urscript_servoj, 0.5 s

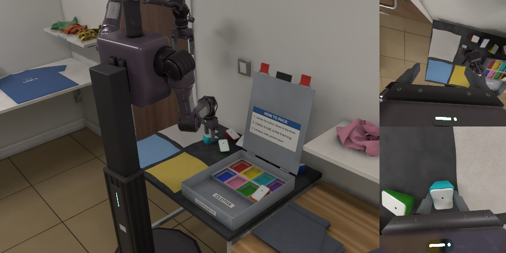R joints 11 -6 -27 70 1 -81 -137, 460 -25 29, 0 0 -100, 29 96 0, 49. L joints 139 28 -128 99 -72 40 153, 491 161 478, 0 0 -100, 0 -100 0, 110. Torso joints 901. Base. Camera -972 -1297 1137, 62 62 -48, 68 -73 -6
servoj([0.1858, -0.0980, -0.4668, 1.2134, 0.0175, -1.4201, -2.3927]) # right
rq_move(141) # right
servoj([2.4254, 0.4841, -2.2283, 1.7353, -1.2646, 0.6899, 2.6787]) # left
rq_move(0) # left
set_torso([0.901])
set_base([0.000, 0.000, 0.0000])

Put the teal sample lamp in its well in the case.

servoj([0.1507, -0.0750, -0.4691, 1.4290, 0.0037, -1.5943, -2.3637]) # right
rq_move(147) # right
servoj([2.4260, 0.4845, -2.2278, 1.7365, -1.2650, 0.6899, 2.6793]) # left
